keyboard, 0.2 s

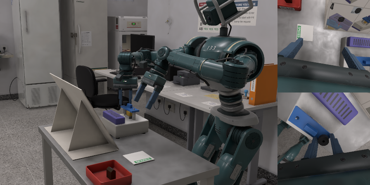R -58 372 1442, 0 100 0, -100 0 10, 33. L 19 312 1212, -44 88 -18, -39 -1 92, 110. Base. Camera 503, 0 22 98, 100 -1 0

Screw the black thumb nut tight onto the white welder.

R> q24 z8
